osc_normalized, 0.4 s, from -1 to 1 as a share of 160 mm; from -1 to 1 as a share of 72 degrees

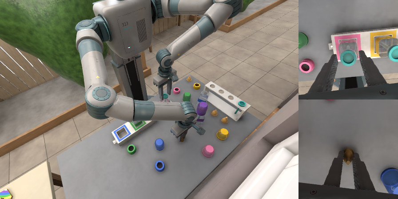R 652 -122 27, 0 0 -100, -3 -100 0, 21. L 428 -40 140, 0 0 -100, 1 -100 0, 50. Base. Camera 838 -400 760, -55 33 -76, 61 79 -10

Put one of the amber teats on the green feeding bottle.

[-0.364, -0.214, 0.303, 0.000, 0.000, 0.000, 0.71, 0.097, 0.135, 0.138, 0.001, 0.001, 0.045, 0.23, 0.000, 0.000, 0.000]
